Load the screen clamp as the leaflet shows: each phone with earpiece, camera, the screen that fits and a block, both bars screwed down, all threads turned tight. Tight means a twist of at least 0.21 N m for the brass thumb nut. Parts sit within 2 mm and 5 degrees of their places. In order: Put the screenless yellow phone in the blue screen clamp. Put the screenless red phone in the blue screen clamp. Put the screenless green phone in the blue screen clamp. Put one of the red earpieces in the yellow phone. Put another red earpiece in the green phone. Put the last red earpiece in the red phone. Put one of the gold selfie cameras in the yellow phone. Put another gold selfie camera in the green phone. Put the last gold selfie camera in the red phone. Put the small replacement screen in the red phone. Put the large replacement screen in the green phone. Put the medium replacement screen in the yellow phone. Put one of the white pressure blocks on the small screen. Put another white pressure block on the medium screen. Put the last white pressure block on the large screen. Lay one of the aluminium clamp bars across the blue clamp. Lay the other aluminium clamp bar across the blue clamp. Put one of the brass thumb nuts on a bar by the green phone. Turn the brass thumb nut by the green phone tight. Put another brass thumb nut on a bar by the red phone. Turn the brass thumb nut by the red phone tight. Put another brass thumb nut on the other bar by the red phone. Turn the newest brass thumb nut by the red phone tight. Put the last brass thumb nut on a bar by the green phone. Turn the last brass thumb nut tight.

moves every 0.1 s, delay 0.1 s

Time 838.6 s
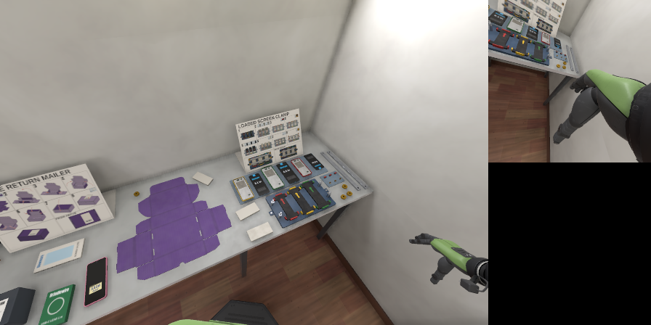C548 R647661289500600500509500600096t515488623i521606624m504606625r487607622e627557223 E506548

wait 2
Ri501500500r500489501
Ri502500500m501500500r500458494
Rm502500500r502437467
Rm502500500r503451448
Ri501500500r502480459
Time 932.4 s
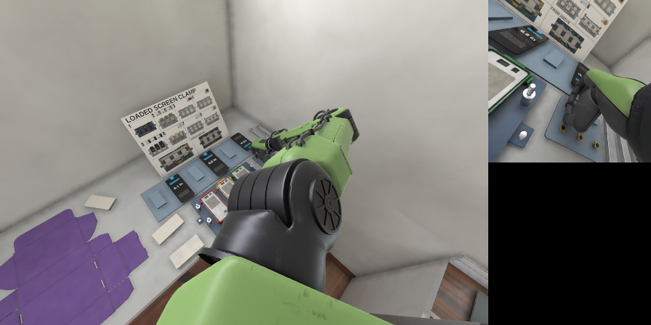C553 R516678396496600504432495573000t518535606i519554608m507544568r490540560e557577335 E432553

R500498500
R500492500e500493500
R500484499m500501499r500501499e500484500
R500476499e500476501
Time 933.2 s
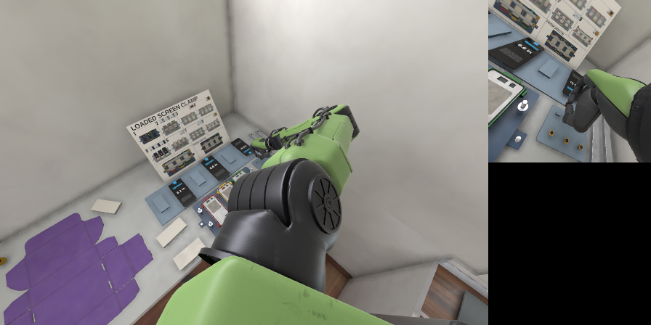C553 R516677396497600503432496573000t518535606i519554608m507545565r490542557e557577336 E432553

R501479498e501480498
R501485498e502488496
hold
hold
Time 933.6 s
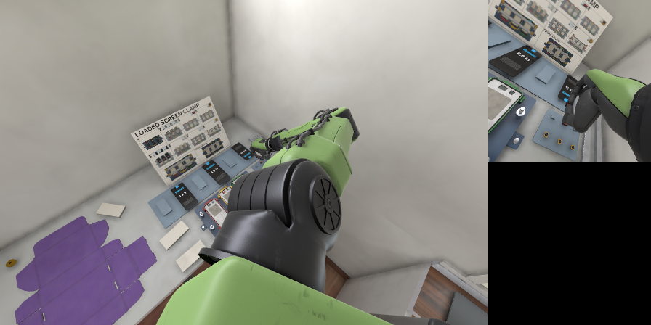C553 R516678396497600504432495573000t518535606i519554608m507545565r490542557e557577335 E432553

hold
hold
hold
R489501494
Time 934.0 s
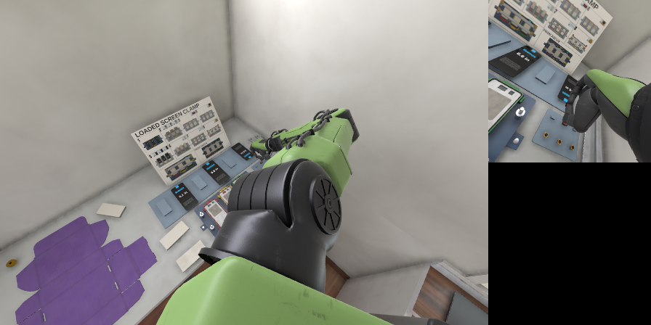C553 R516678396496600504432495573000t518535606i519554608m507545565r490542557e557577335 E432553

R476501487501499501500
R462500481502498501500
R457499477502498501500
R458501469
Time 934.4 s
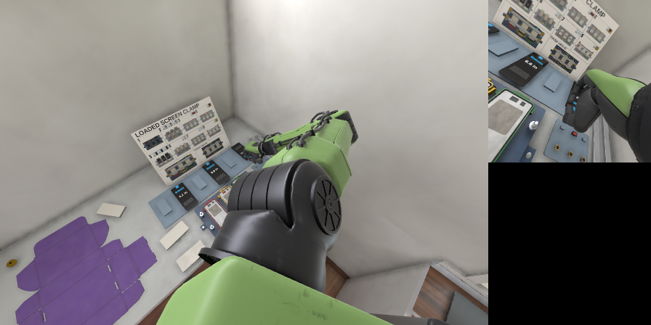C553 R505679390495600506431493572000t518535606i519554608m507545565r490542557e557578335 E432553

R465503463500500501500
R476505464499501500500
R486505470
R492504479499501500500
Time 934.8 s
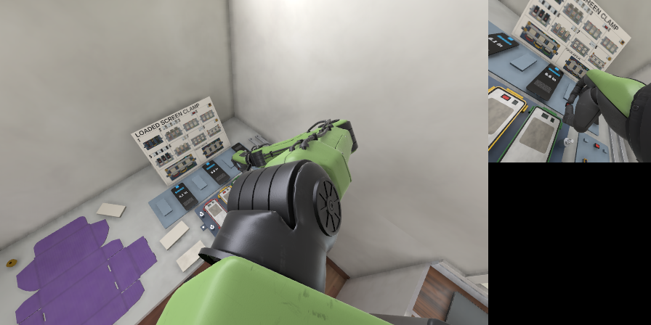C553 R493680377495600506431492572000t518535606i519554608m507545565r490542557e558582332 E432553

R495502487499501500500
R498500494
hold
hold
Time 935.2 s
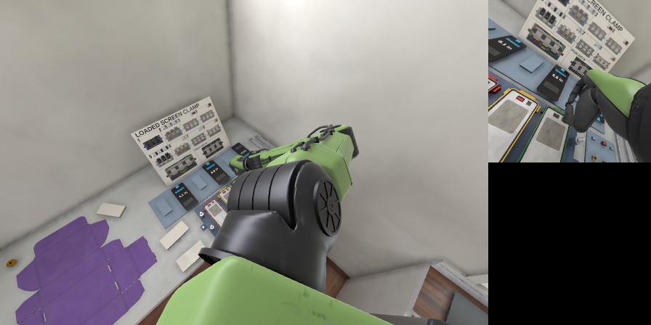C553 R491681372495600505432493573000t518535606i519554608m507545565r490542557e559585329 E432553

hold
R500500500
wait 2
R500502499
R500508499e500509500
R500517500e500518499
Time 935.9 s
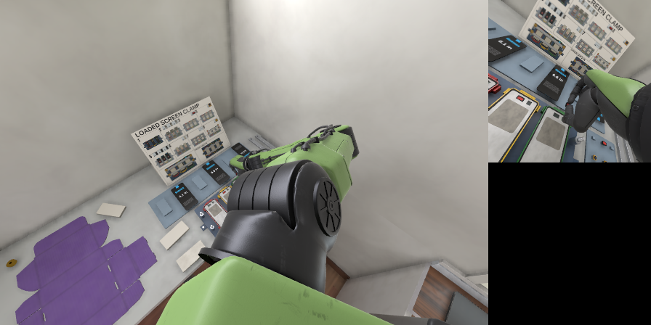C553 R491681372495600505432493573000t518535606i519554608m507545565r490542557e559585329 E432553

R499524501e500525498
R499526501e500528497
R499525500e500525499
R500519500e500517504
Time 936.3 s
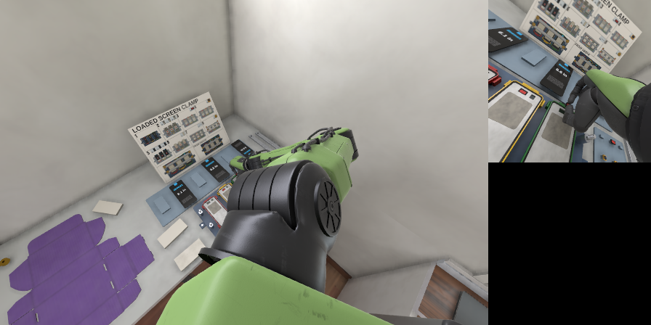C553 R491682372495600505432493573000t518535606i519554608m507545565r490542557e559586328 E432553

R500510500e500508505
Re500501503
hold
hold
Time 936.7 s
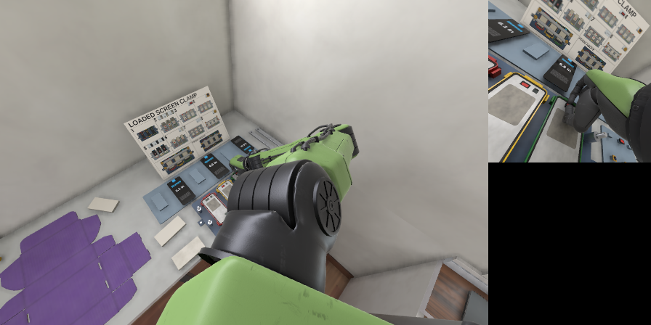C553 R491681372495600505432493573000t518535606i519554608m507545565r490542557e559585330 E432553

R500500499
hold
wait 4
R501500499
hold
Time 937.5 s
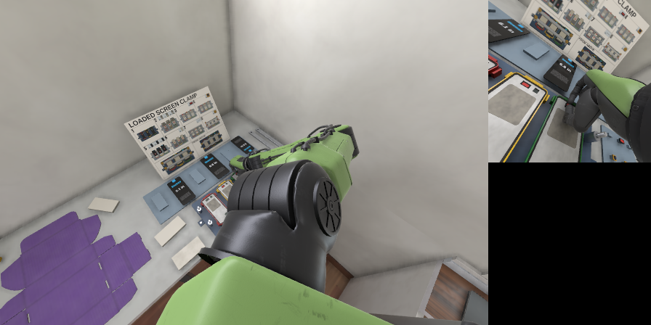C553 R491681372495600505432493573000t518535606i519554608m507545565r490542557e559585329 E432553

hold
R500500499500500500500
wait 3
Rt501502499i500498499
Rt500499500i500499500
Rt500498500i500502500
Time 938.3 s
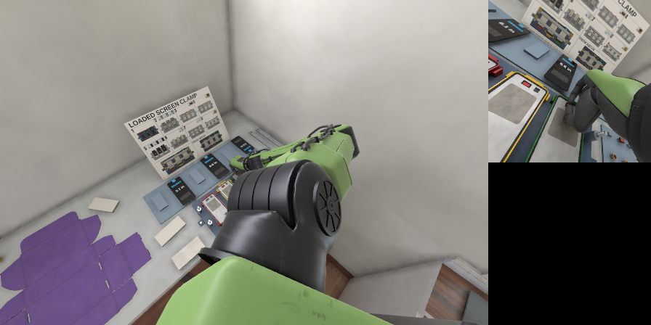C553 R491681371495600505432493573000t518535606i519554608m507545565r490542557e559585329 E432553

Rt500497500i500503500
Rt500498500i500504500
Rt500501500i500504500m500499502r500499502
R500499500
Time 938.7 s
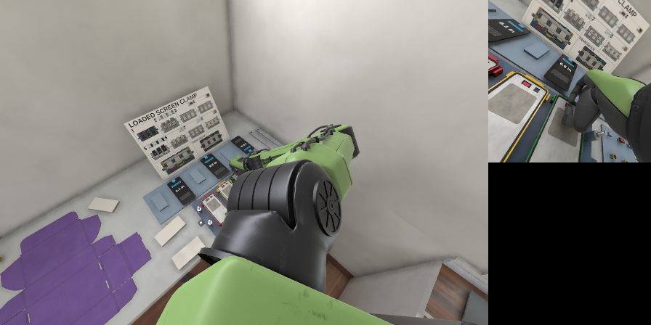C553 R491681371495600505432493573004t518532606i519557608m507545565r490542557e559585329 E432553

Ri499502500m500499504r500499504
Rm500500505r500499505
Rm500500506r500499505
R500500500
